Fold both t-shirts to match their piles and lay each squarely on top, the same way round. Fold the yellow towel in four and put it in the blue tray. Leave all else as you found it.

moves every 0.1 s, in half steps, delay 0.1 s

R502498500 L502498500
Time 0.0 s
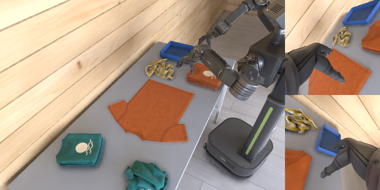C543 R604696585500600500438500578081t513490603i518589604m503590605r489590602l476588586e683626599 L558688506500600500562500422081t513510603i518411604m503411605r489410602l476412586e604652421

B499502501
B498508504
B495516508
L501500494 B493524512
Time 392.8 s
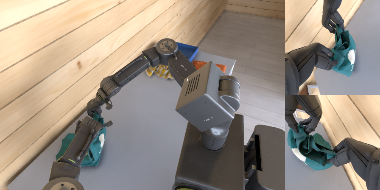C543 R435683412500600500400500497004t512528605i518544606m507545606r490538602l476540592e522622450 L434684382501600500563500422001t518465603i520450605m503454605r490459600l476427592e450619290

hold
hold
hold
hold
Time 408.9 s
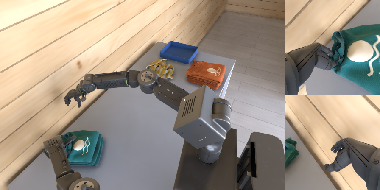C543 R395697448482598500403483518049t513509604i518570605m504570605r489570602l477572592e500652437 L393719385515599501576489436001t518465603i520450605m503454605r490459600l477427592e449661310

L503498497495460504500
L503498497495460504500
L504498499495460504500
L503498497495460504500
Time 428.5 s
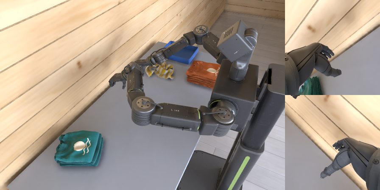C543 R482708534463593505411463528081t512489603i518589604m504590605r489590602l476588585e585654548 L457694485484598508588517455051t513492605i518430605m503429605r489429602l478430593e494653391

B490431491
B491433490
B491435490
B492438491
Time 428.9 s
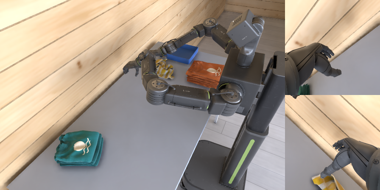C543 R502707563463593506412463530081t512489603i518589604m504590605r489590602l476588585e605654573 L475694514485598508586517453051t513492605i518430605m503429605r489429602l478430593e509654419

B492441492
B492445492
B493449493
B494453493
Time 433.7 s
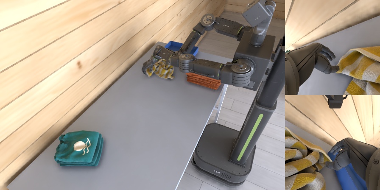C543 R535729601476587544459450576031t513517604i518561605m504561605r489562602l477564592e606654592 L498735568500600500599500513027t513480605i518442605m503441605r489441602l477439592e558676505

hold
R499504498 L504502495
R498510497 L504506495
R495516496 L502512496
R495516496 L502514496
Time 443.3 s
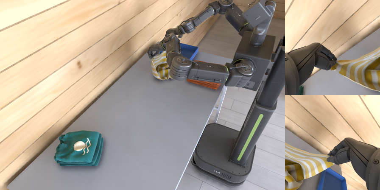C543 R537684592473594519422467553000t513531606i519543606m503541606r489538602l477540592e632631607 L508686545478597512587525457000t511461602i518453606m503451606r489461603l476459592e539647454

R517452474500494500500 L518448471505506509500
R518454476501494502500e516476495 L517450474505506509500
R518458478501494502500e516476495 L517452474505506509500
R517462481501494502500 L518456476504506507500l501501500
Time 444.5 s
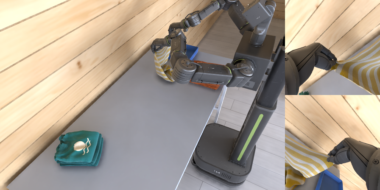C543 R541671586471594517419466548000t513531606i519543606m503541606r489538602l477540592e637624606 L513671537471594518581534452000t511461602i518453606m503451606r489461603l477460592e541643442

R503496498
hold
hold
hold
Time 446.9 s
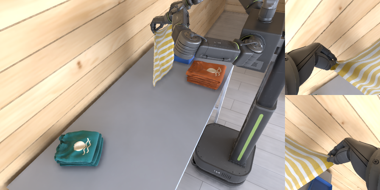C543 R541636586471594517419466548000t513531606i519543606m503541606r489538602l477540592e638591605 L513636537471594518581534452000t511461602i518453606m503451606r489461603l477460592e542609442

R503442498e497444499 L503442498e499444503
R503442498e497446499 L503444498e499444503
R503450498e496448500 L503452498e499448503
R502464499e494458501 L502464499e498458504
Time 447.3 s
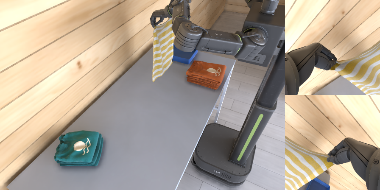C543 R541627586471594517419466548000t513531606i519543606m503541606r489538602l477540592e638582605 L513627537471594518581534452000t511461602i518453606m503451606r489461603l477460592e542600442

R502480499
hold
hold
hold
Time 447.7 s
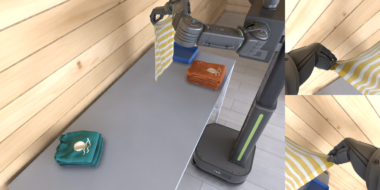C543 R541624586471594517419466548000t513531606i519543606m503541606r489538602l477540592e638577606 L512624537471594518581534452000t511461602i518453606m503451606r489461603l477460592e541595442

hold
hold
hold
hold
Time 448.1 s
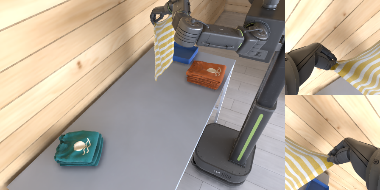C543 R541624586471594517419466548000t513531606i519543606m503541606r489538602l477540592e638576606 L512624537471594518581534452000t511461602i518453606m503451606r489461603l477460592e541595442

hold
hold
hold
hold
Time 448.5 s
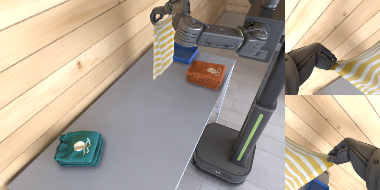C543 R541624586471594517419466548000t513531606i519543606m503541606r489538602l477540592e638576606 L512624537471594518581534452000t511461602i518453606m503451606r489461603l477460592e541595442

hold
hold
hold
hold
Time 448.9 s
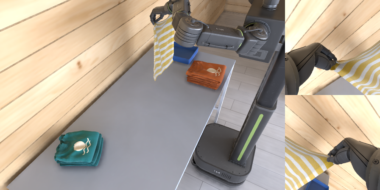C543 R541624586471594517419466548000t513531606i519543606m503541606r489538602l477540592e638576606 L512624537471594518581534452000t511461602i518453606m503451606r489461603l477460592e541595442

hold
hold
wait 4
B498501505
B494502517
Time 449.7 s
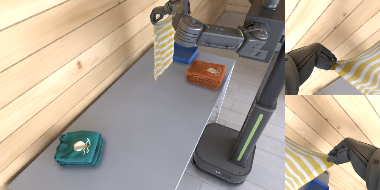C543 R541624586471594517419466548000t513531606i519543606m503541606r489538602l477540592e638576606 L512624537471594518581534452000t511461602i518453606m503451606r489461603l477460592e541595442

B488503532
B482504547
B478505558
B475506567
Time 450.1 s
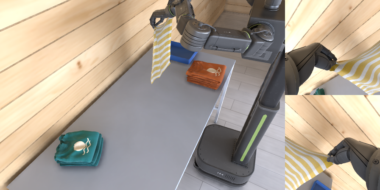C543 R537624573469594515415466541000t514531606i519543606m503541606r489538602l477540592e632576600 L512624523469594515585534459000t511461602i518453606m503451606r489461603l477460592e550595429

B473506572
B472506574
L503498503 B473506572
B475506566
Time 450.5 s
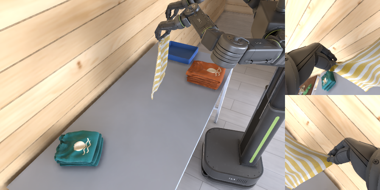C543 R531624538467594508409466522000t514531606i519543606m503541606r489538602l477540592e618576586 L518624484467594509591534478000t511461602i518453606m503451606r489461603l477460592e573595401

R503498504 B478505556
B483504544
B489503530
Ri496479489 B495501515
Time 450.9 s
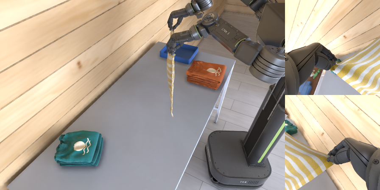C543 R533623510466594503406466507000t514531606i519543606m503541606r489538602l477540592e610576572 L529624454466594503594534493000t511461602i518453606m503451606r489460603l477460592e597595382

hold
hold
hold
hold
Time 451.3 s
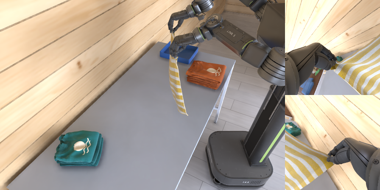C543 R532624507466594502406466504000t514531606i519543606m503541606r489538602l477540592e609577569 L530624451466594502594534496000t511461602i518453606m503451606r489460603l477460592e601595380

hold
hold
hold
hold
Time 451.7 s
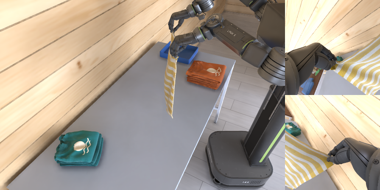C543 R533623506466594502406466504000t514531606i519543606m503541606r489538602l477540592e609576570 L531624450466594502594534496000t511461602i518453606m503451606r489460603l477460592e601595380

hold
hold
hold
R512500502500498498500 L516500501500498498500e502488502
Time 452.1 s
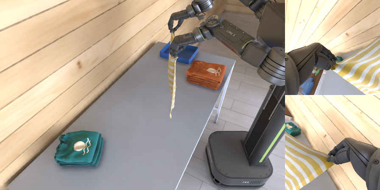C543 R533624507466594502406466504000t514531606i519543606m503541606r489538602l477540592e609576570 L530624451466594502594534496000t511461602i518453606m503451606r489460603l477460592e601595380

R520502505500496498500 L528502505500496498500e506476504
R528506507500494496500 L540504509500494496500e510464506
R534506511500492496500 L548506510500492496500e510460508
R536506511500492494500 L554506510500492494500e512456510
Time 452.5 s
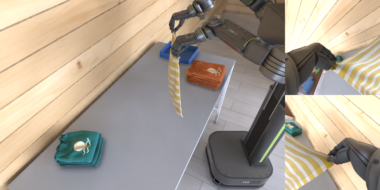C543 R535624507467594501406467503000t514531606i519543606m503541606r489538602l477540592e610577571 L533624451467594502594533497000t511461602i518453606m503451606r489460603l477460592e602592380

R538508511502492494500 L556506510500490494500e512456512
R540508511502492492500 L558508510500490492500e513454516
R542510511502490492500 L560508510500490492500e513452518
R544508512500490492500 L562508510500490492500e515450520
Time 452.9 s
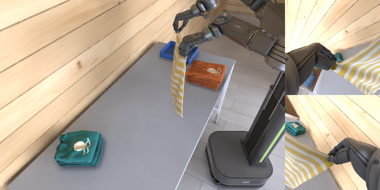C543 R541626509470595500405470498000t514531606i519543606m503541606r489538602l477540592e613577575 L542626453469595500595531502000t511461602i518454606m503451606r489460603l477460592e604585381

R544510512500490492500 L564508512500490492500e515450524
R544510513500490492500 L564508512500490492500e517448525
R544510511500490492500 L564508512500490492500e517448529
R544508511502490494500 L564508512500490492500e519448531
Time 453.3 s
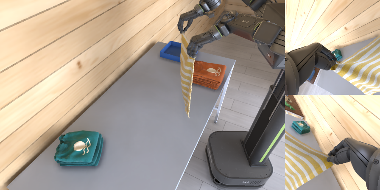C543 R548627511474597499404474493000t514531606i519543606m503541606r489538602l477540592e617578580 L552627455473596499596527507000t511461602i518454606m503451606r489460603l477460592e607577384

R544508511502490494500 L562510510500490492500e519448533
R542508511502490492500 L562510510500490492500e521448537
R540508511500490492500 L560508510500490492500e523446539
R538508509500490494500 L556506510500490492500e527448539
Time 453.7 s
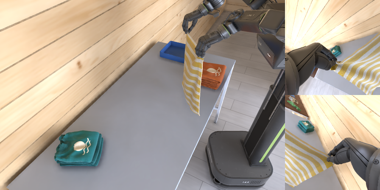C543 R554629512478597498403477487000t514531606i519543606m503541606r489538602l477540592e621579584 L562629456477597498596523513000t511461602i518454606m503451606r489460603l477460592e610568389

R538508509500490494500 L552506508500490492500e529450541
R534506507500492494500 L550506508500492494500e529452541
R530506507500494494500 L544506507500492494500e529456539
R522504503500496496500 L532504503e521468527
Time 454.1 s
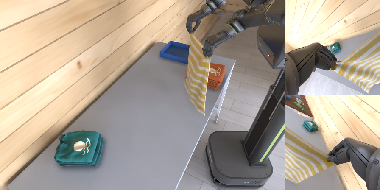C543 R560630514481598497403481482000t514531606i519543606m503541606r489538602l477540592e624581588 L570630458481598497597519518000t510461602i518454606m503451606r489460603l477460592e615560396

Le513484516
hold
R502498498
hold
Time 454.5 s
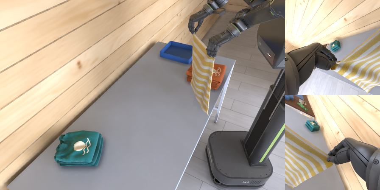C543 R563631515483598496403482481000t514531606i519543606m503541606r489538602l477540592e626582589 L574631459483598496596518520000t510461602i518454606m503451606r489460603l477460592e617556399

hold
hold
hold
hold
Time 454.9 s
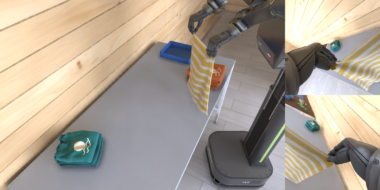C543 R563631515483598496403482481000t514531606i519543606m503541606r489538602l477540592e626582589 L574631459483598496596518520000t510461602i518454606m503451606r489460603l477460592e618556399

hold
hold
hold
hold
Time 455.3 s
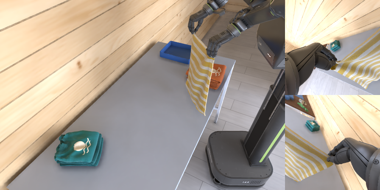C543 R563631515483598496403482481000t514531606i519543606m503541606r489538602l477540592e626582589 L574631459483598496596518520000t510461602i518454606m503451606r489460603l477460592e618556399

hold
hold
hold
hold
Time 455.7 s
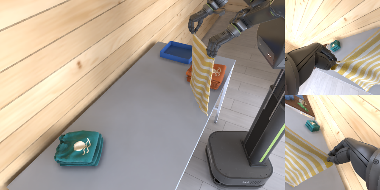C543 R563631515483598496403482481000t514531606i519543606m503541606r489538602l477540592e626582589 L574631459483598496596518520000t510461602i518454606m503451606r489460603l477460592e618556399

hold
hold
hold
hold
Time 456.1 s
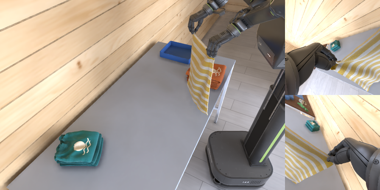C543 R563631515483598496403482481000t514531606i519543606m503541606r489538602l477540592e626582589 L574631459483598496596518520000t510461602i518454606m503451606r489460603l477460592e618556399

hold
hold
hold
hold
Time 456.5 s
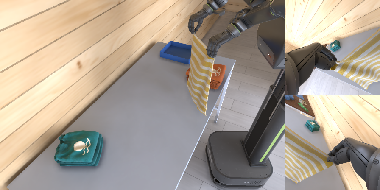C543 R563631515483598496403482481000t514531606i519543606m503541606r489538602l477540592e626582589 L574631459483598496596518520000t510461602i518454606m503451606r489460603l477460592e618556399

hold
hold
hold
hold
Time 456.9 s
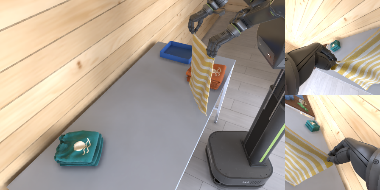C543 R563631515483598496403482481000t514531606i519543606m503541606r489538602l477540592e626582589 L574631459483598496596518520000t510461602i518454606m503451606r489460603l477460592e618556399

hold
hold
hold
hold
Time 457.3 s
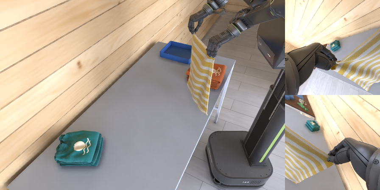C543 R563631515483598496403482481000t514531606i519543606m503541606r489538602l477540592e626582589 L574631459483598496596518520000t510461602i518454606m503451606r489460603l477460592e618556399

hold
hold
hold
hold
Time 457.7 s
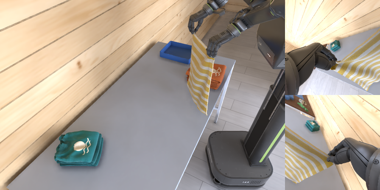C543 R563631515483598496403482481000t514531606i519543606m503541606r489538602l477540592e626582589 L574631459483598496596518520000t510461602i518454606m503451606r489460603l477460592e618556399

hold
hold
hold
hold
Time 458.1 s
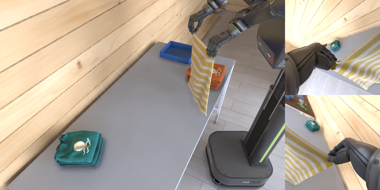C543 R563631515483598496403482481000t514531606i519543606m503541606r489538602l477540592e626582589 L574631459483598496596518520000t510461602i518454606m503451606r489460603l477460592e618556399

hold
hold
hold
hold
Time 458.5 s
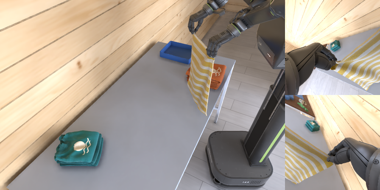C543 R563631515483598496403482481000t514531606i519543606m503541606r489538602l477540592e626582589 L574631459483598496596518520000t510461602i518454606m503451606r489460603l477460592e618556399

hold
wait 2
R490508496 L490508496
R478518495 L478518495
R466528491 L466526491
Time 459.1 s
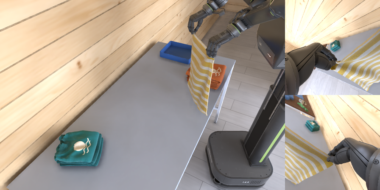C543 R562632514483598496403482481000t514531606i519543606m503541606r489538602l477540592e625582589 L573632459483598496596518520000t510461602i518454606m503451606r489460603l477460592e617556399

R458532489 L458530489
R452530488 L454532488
R450528488 L450530488500500502500
R448528488500500504500e461508473 L445528486e472524501
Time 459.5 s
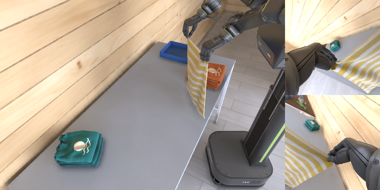C543 R555637513483599496403483481000t514531606i519543606m503541606r489538602l477540592e620583586 L566637457483598496597517520000t510461602i518454606m503451606r489460603l477460592e613559399

R443528486e461508469 L441526486500500504500e474522503
R439526486 L437526484
R435524484500500504500 L435526484500500504500
R431524484 L431524484500500506500
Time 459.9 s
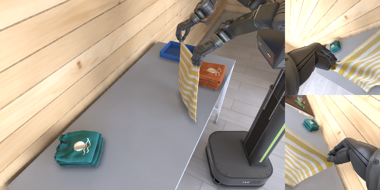C543 R545641511482598496404482481000t514531606i519543606m503541606r489538602l477540592e614584581 L556641455482598496596518520000t510461602i518454606m503451606r489460603l477460592e609563399

R429524484498500506500 L429524484e464548487
R429524484498500506500 L429524484498500506500e462552487
R429526484498500506500 L429526484e461560483
R429528484 L431528484498500506500e463562485
